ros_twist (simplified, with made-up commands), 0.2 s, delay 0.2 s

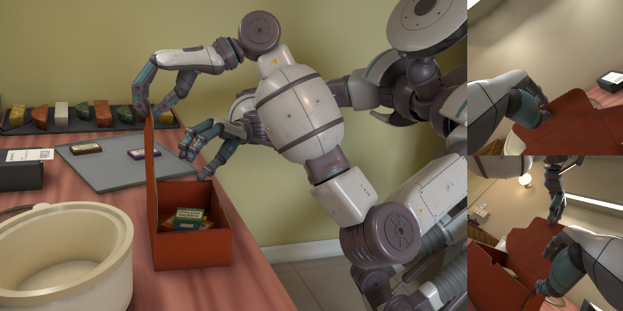R 788 63 131, 70 42 -58, 49 30 82, 55, tips 21 22 153, 30 98 155, 6 98 155. L 905 165 300, 43 -4 -90, -90 6 -43, 0, tips 22 -53 152, 30 -72 154, 6 -73 154. Base. Camera 1052 1159 613, -28 -88 -37, -96 28 5

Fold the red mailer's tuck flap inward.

right_twist: {linear: {x: 0.000, y: 0.000, z: 0.000}, angular: {x: 0.00, y: 0.00, z: 0.00}}
right_gripper: {position: 0.077}
right_thumb: {thumb_x: 0.001, thumb_y: -0.006, thumb_z: -0.005}
right_index: {index_x: 0.000, index_y: 0.000, index_z: 0.000}
right_middle: {middle_x: 0.000, middle_y: 0.000, middle_z: 0.000}
left_twist: {linear: {x: 0.000, y: 0.000, z: 0.000}, angular: {x: 0.00, y: 0.00, z: 0.00}}
left_gripper: {position: 0.000}
left_thumb: {thumb_x: 0.000, thumb_y: 0.000, thumb_z: 0.000}
left_index: {index_x: 0.000, index_y: 0.000, index_z: 0.000}
left_middle: {middle_x: 0.000, middle_y: 0.000, middle_z: 0.000}
cmd_vel: {linear: {x: 0.000, y: 0.000}, angular: {z: 0.00}}
